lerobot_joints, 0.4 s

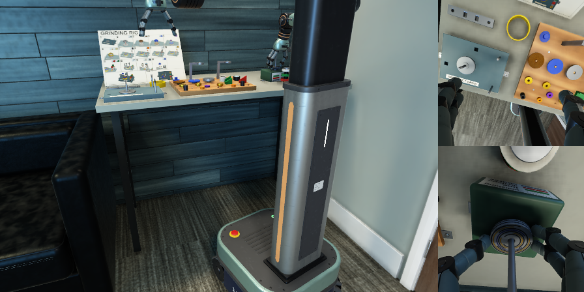R joints 0 23 87 -157 70 88, 483 -384 926, 29 0 -96, 0 100 0, 53, tips 0 -35 145, 12 35 147, -12 35 147. L joints 31 0 84 0 -115 90, 563 239 1105, 0 0 -100, 0 -100 0, 126, tips 0 75 145, 12 -74 147, -12 -74 147. Torso joints 941. Base. Camera -677 709 1124, 78 -49 -39, -53 -85 -1
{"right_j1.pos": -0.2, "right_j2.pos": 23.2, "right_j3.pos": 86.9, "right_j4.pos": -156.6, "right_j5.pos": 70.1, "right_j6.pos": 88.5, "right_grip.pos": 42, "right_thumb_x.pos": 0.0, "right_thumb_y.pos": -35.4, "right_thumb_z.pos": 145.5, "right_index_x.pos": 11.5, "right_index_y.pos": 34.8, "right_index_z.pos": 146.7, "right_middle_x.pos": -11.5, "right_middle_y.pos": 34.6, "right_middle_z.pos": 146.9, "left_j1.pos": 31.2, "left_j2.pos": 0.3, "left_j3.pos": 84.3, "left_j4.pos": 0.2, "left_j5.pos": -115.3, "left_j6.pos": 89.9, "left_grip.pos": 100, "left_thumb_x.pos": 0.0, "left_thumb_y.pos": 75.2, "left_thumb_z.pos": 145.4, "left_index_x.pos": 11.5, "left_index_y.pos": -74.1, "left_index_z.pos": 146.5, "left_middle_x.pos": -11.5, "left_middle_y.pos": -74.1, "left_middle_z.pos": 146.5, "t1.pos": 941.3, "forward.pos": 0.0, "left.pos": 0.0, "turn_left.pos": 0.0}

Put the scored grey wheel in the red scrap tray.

{"right_j1.pos": -0.2, "right_j2.pos": 23.2, "right_j3.pos": 87.0, "right_j4.pos": -156.6, "right_j5.pos": 70.1, "right_j6.pos": 88.5, "right_grip.pos": 28, "right_thumb_x.pos": 0.0, "right_thumb_y.pos": -20.3, "right_thumb_z.pos": 141.9, "right_index_x.pos": 11.5, "right_index_y.pos": 24.2, "right_index_z.pos": 144.2, "right_middle_x.pos": -11.5, "right_middle_y.pos": 23.5, "right_middle_z.pos": 144.5, "left_j1.pos": 31.2, "left_j2.pos": 0.3, "left_j3.pos": 84.3, "left_j4.pos": 0.2, "left_j5.pos": -115.3, "left_j6.pos": 89.9, "left_grip.pos": 100, "left_thumb_x.pos": 0.0, "left_thumb_y.pos": 75.2, "left_thumb_z.pos": 145.4, "left_index_x.pos": 11.5, "left_index_y.pos": -74.1, "left_index_z.pos": 146.5, "left_middle_x.pos": -11.5, "left_middle_y.pos": -74.1, "left_middle_z.pos": 146.5, "t1.pos": 941.3, "forward.pos": 0.0, "left.pos": 0.0, "turn_left.pos": 0.0}
